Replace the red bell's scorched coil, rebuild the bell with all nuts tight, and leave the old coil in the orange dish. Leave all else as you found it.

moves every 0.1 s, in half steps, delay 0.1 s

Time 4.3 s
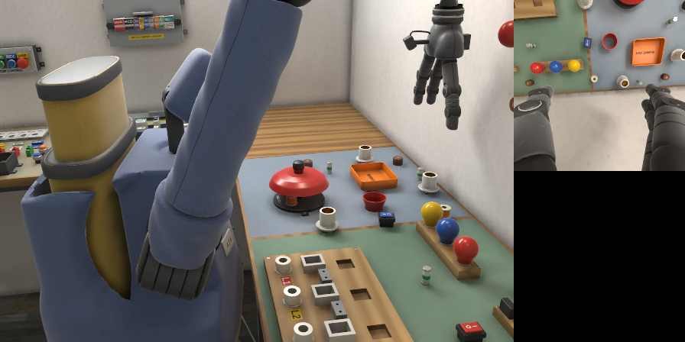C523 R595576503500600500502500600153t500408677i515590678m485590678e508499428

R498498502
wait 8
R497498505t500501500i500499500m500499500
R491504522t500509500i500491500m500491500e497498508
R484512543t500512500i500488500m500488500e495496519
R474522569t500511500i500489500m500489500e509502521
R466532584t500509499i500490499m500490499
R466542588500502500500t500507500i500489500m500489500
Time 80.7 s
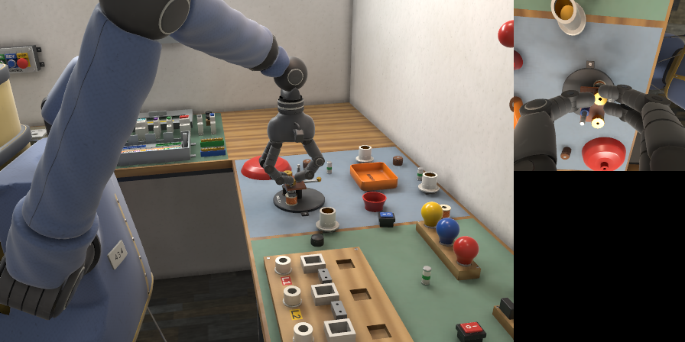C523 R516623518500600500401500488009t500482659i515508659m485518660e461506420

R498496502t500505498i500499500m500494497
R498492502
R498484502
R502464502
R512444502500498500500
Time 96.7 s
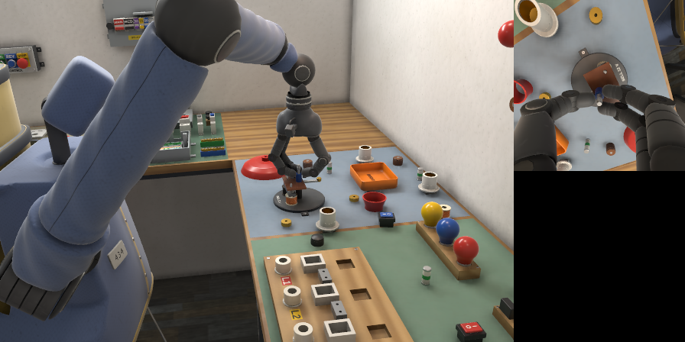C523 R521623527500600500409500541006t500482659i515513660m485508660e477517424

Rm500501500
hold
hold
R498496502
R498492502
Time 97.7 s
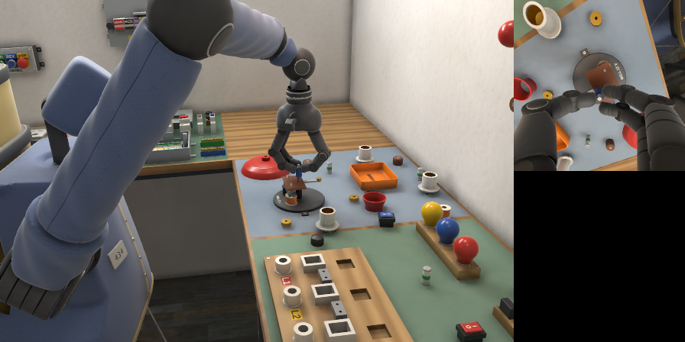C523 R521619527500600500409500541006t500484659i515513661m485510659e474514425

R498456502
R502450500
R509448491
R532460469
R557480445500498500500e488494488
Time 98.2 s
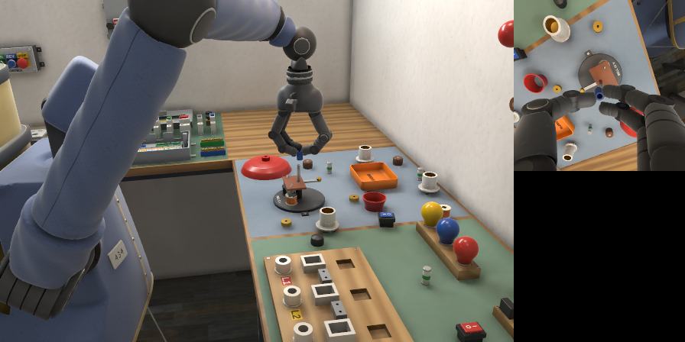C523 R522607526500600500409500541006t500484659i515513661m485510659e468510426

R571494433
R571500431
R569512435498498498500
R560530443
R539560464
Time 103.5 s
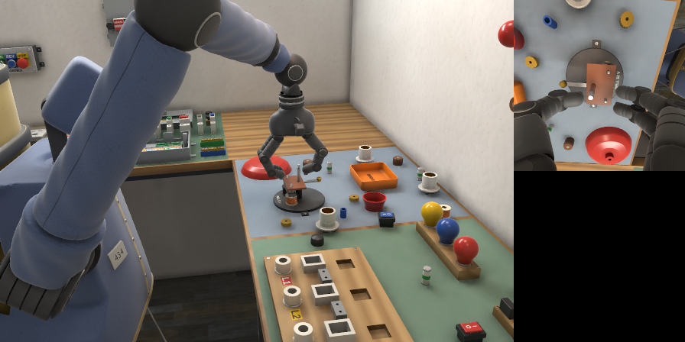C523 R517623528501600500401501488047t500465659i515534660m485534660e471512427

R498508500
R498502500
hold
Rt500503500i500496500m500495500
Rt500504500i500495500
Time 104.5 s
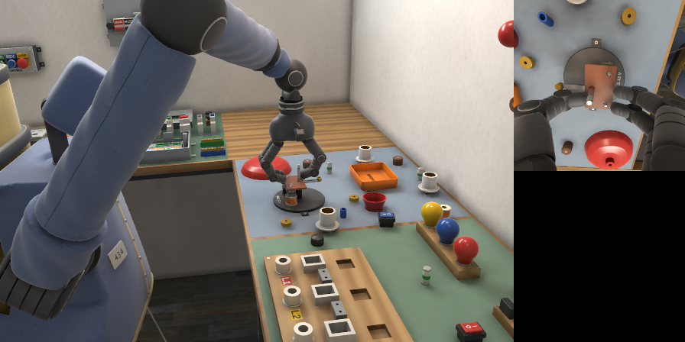C523 R517626528501600500401501488036t500472659i515530660m485530661e472513426

hold
Rt500503500
hold
Rt500502500
Rt500502500
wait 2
Rt500501500
Rt500501500
hold
Rt500501500
Rt500501500
Rt500498499i500498499m500498499
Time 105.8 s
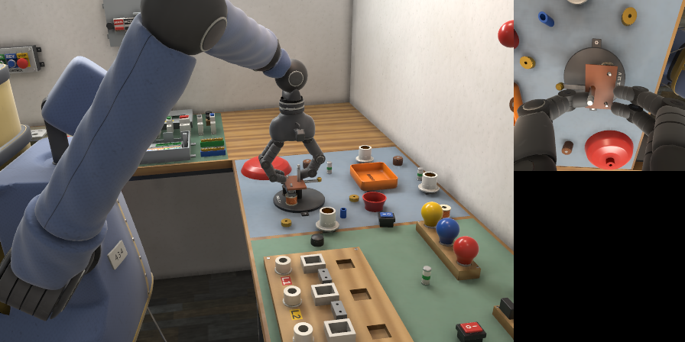C523 R517626528501600500401501488031t500477658i515530660m485530660e472513426

Rt500500498i500496499m500496499
Rt500502497i500495498m500494498
hold
Ri500495498
hold
Rt500501500
R498498502
Rm500495498
Rt500501500i500495499
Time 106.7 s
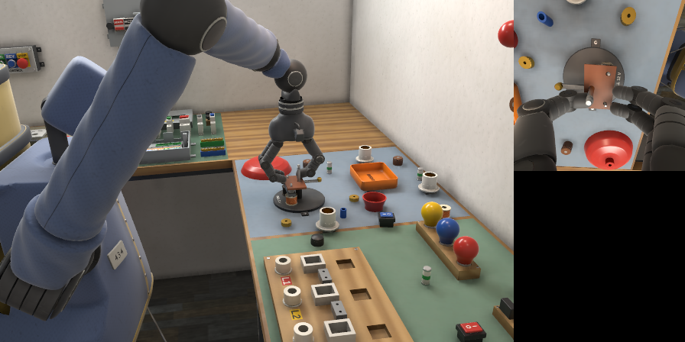C523 R517626528501600500401501488026t500480656i515528659m485528660e472513426

hold
Rm500495498
Rt500501500
hold
hold
Rt500501500
hold
Rt500501500
Ri500495499
hold
Rm500495498
Ri500495498
hold
hold
Rt500501499
hold
hold
Rt500501500
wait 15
R498498502
hold
Rm500495499
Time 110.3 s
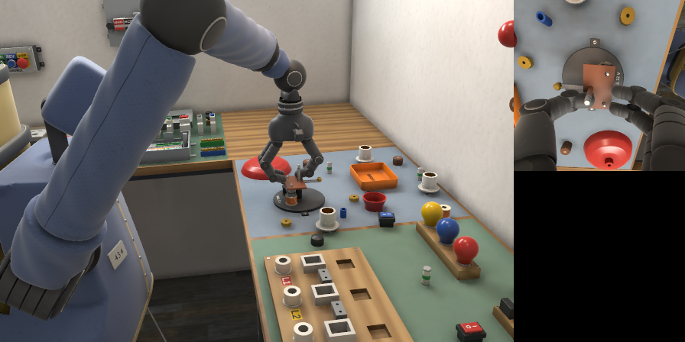C523 R517626528501600500401501488023t500482656i515527660m485527660e472513426

hold
R498498502t500501500
Ri500495499
Rm500495499
Rt500502500
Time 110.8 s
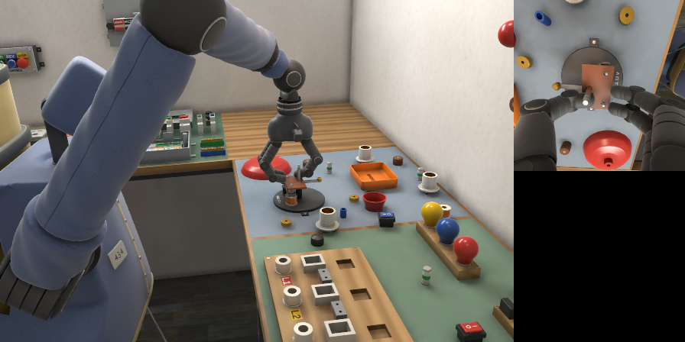C523 R516626528501600500401501488021t500482656i515526659m485525660e472513426

Rm500495498
Rt500500499i500497499m500497499
Rt500492501i500502499m500502499
Rt500484502i500507500m500508500
Rt500483503i500509500m500509500
Rt500487502i500508501m500508501
Rt500492502
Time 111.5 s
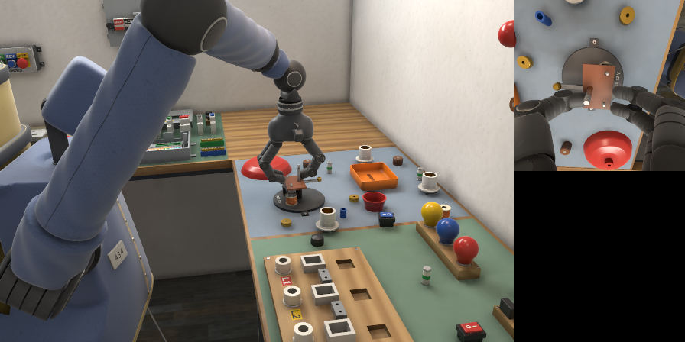C523 R517626528501600500401501488038t500470658i515530659m485530660e472513426

Rt500495501m500502500
Rt500497500
R500498502t500501499
R506498501
R506498501
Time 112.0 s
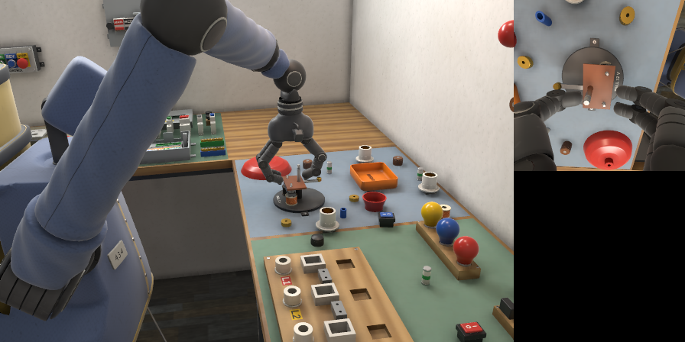C523 R517626528501600500401501488050t500462659i515535660m485535660e472513426

R502500502
hold
Rt500504500i500496500m500496500
Rt500505500i500495500m500495500
Ri500495500m500495500
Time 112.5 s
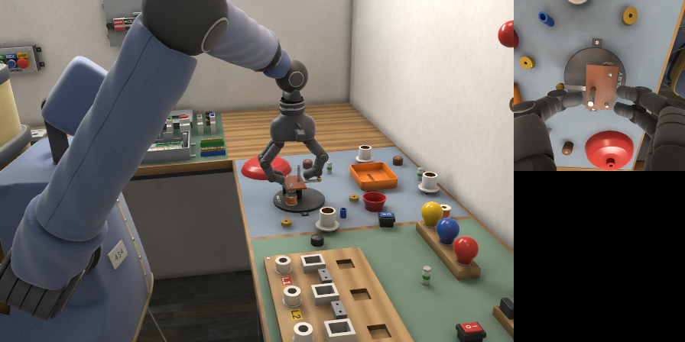C523 R518626528501600500401501488048t500464659i515534660m485534660e473513426

Rt500505500i500495500m500495500
Rt500505500i500499500m500499500
Rt500501500
Rt500503499i500497499m500497499
Rt500504497i500495498m500495498
Rt500506497i500494498m500494498
hold
Ri500494498
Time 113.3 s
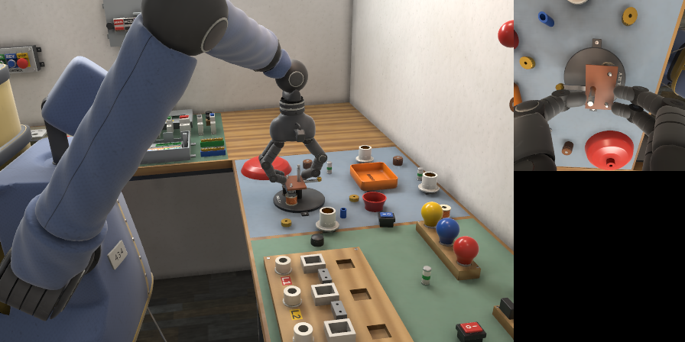C523 R518626528501600500401501488040t500468659i515531660m485531660e473513426

hold
hold
Rt500503499i500497499m500497499
Rt500500499i500499500m500499500
Rt500498500i500502500m500502500
Rt500497500i500503500m500503500
Rt500496500i500504500m500504500
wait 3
R498500502
R499504504498500502500
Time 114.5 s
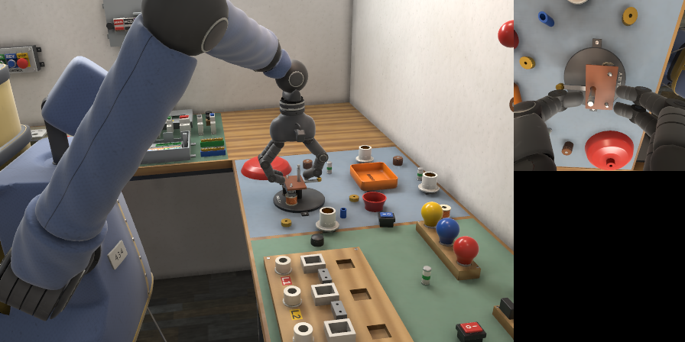C523 R518626528501600500401501488048t500464659i515535661m485534660e473513426

R497504507
R499502504
hold
R498498500t500503500i500496500m500496500
Rt500504500i500495500m500495500
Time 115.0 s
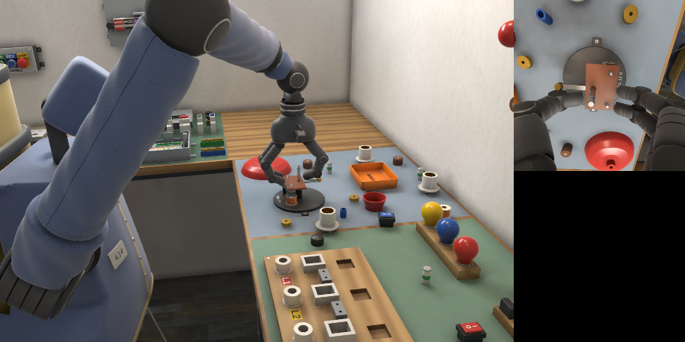C523 R518627529500600499401499488048t500464659i515535661m485534660e473514428

hold
Rt500506500i500500499m500500499
Rt500502499i500498499m500498499
Rt500504498i500497498m500497498
Ri500496499m500496499
Rt500502499
hold
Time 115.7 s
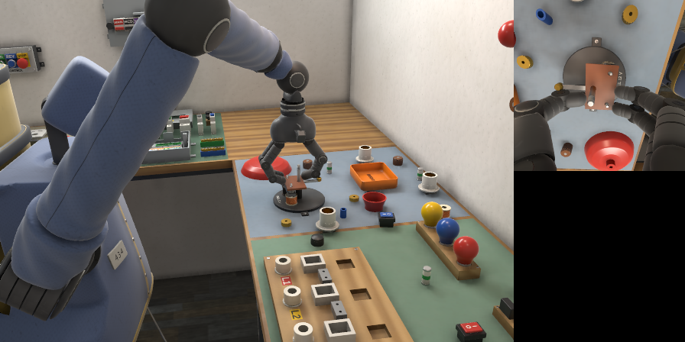C523 R518627529500600500401499488041t500469658i515532660m485532660e473514427

hold
hold
hold
hold
hold
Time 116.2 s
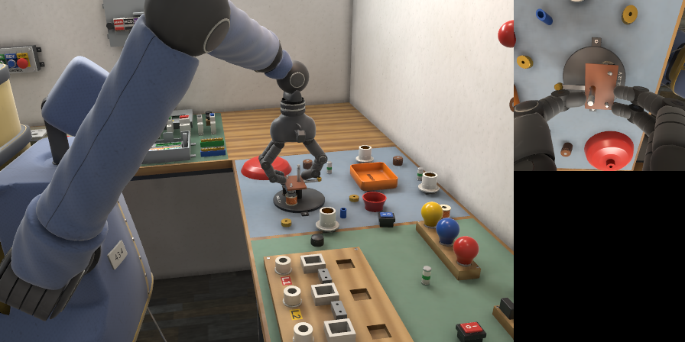C523 R518627529499600500401499488040t500468658i515531660m485531660e473514427

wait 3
R498500502
R498498502
R498492502
R498488502
R498482502t500504499
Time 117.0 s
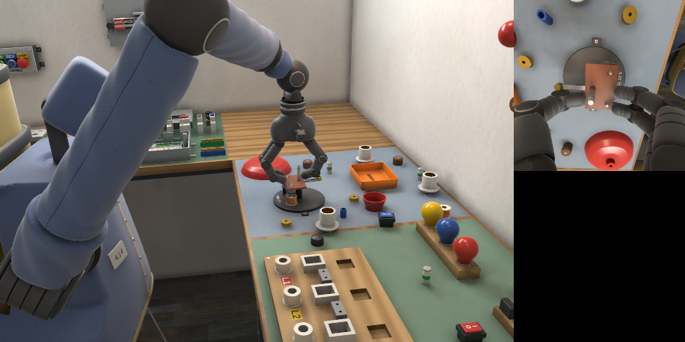C523 R518626529499600499401499488040t500468658i515531660m485531660e473514428

R498476502i500497499m500497499
R498468502t500505498
R498460502t500505498i500496499m500496499
R498456502t500506498m500495499
R498452502i500495499e475482506
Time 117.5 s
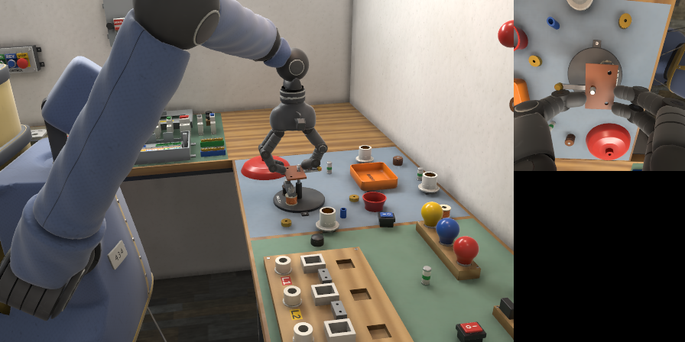C523 R518619529500600500401500488040t500469659i515531660m485531660e470511428

R501448506e471480510
R506446515e473482522
R524462543e491494552
R541480571e510506581
R551496588e518514598
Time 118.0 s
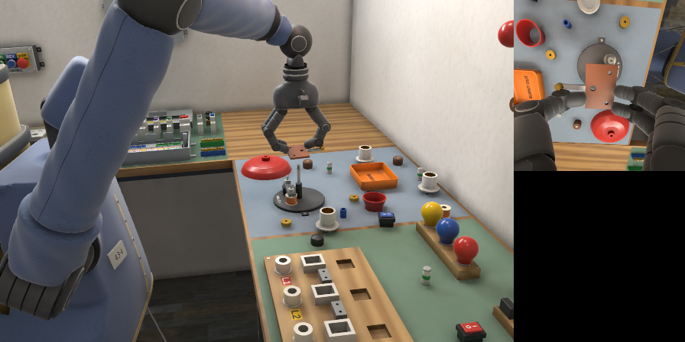C523 R521607535499600500401499488040t500469659i515531661m485531660e463507433

R551502588e520518596
R548514580e525526587
R541534571e535534572
R527564547e546538538
R511586521t500507497i500495498e555540504
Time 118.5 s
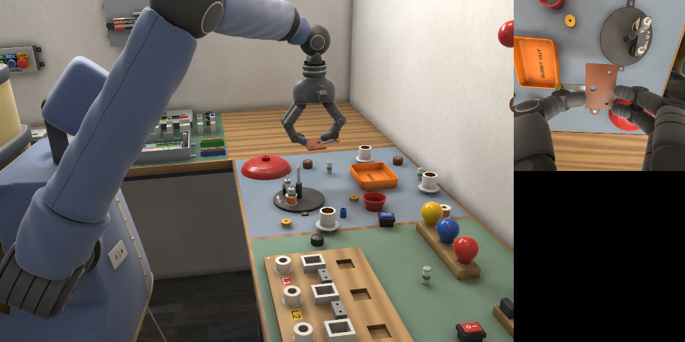C523 R534612555499600499401499488040t500469659i515531661m485531660e469513458

R501598504e559542485
R498594500e556542484
R498576500e545534487
R498556500
R498534500
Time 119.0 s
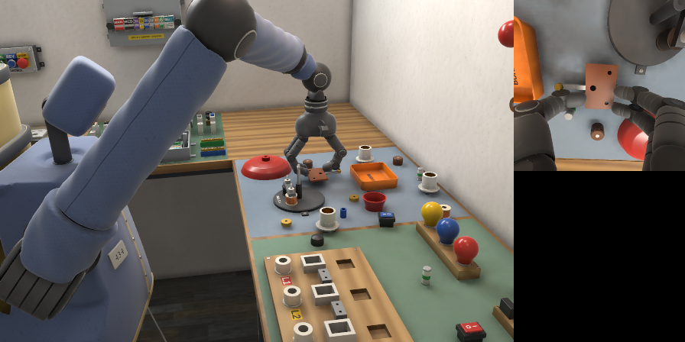C523 R535636557499600499401499488040t500469659i515531661m485531660e482522459

R496522501
R498510500
R498506500
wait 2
R498504500t500504499i500497500m500497500
Rt500500501i500499500m500499500
R498502500t500498500i500502500m500501500
R498500500t500497500i500503500m500503500
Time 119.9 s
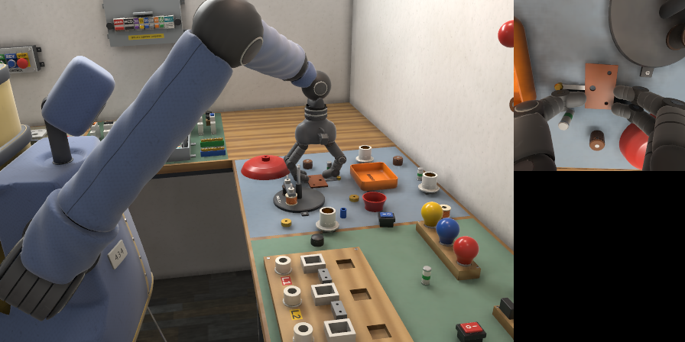C523 R535640557499600500401499488040t500468659i515530660m485530660e485525458

R500494500t500496500i500504500m500504500
R498482500
R498458500i500501500
R498436502
R498412502
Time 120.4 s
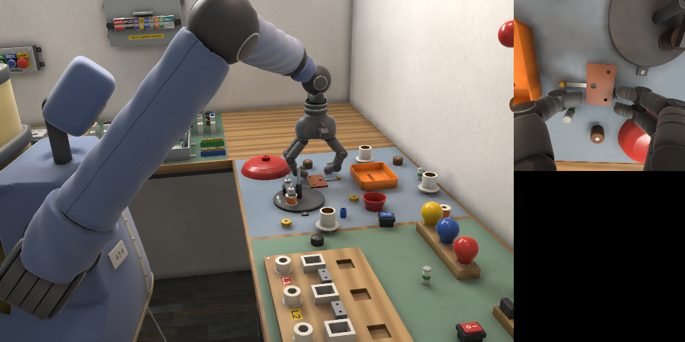C523 R535634556500600500401499488048t500464659i515534660m485534660e483523458

R496398499500502500500t500503499i500496500m500496500e447460510
R487402482500506500500t500511499i500488500m500488500
R478420463500514500500t500511500
R466452434500524502500t500505500i500495500m500495500
R455480414499532504500t500502500i500497500m500496500
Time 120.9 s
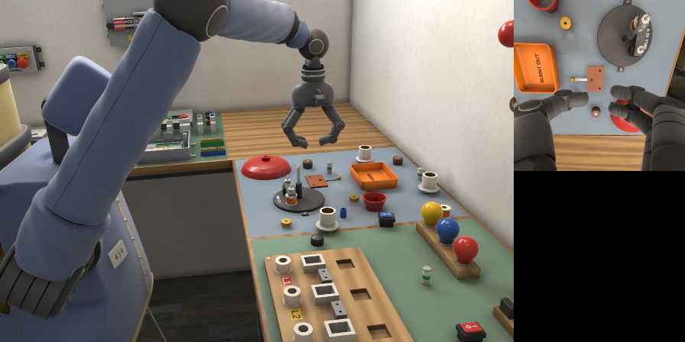C523 R532612551500600500400500496028t500474658i515524660m485524660e471513455

R449496402499536504500t500501500
R450498404499538504500i500498500e500500391
R453502410499538504500t500499500i500499500m500499500e501506399
R457510423499536504500t500502499i500497499m500498499e505512410
R470534448499522504500t500501500i500499500m500499500e517520435
